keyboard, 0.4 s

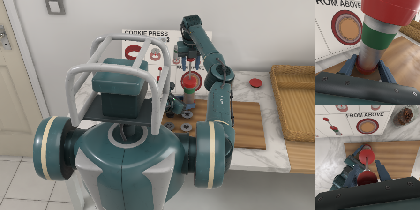R 119 906 1221, 2 100 1, 100 -2 9, 45. L 113 1099 1217, 69 43 58, 64 0 -77, 59. Base. Camera 1133, -2 68 74, 100 2 0

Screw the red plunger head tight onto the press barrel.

R> k1 q45 l1 L> x10
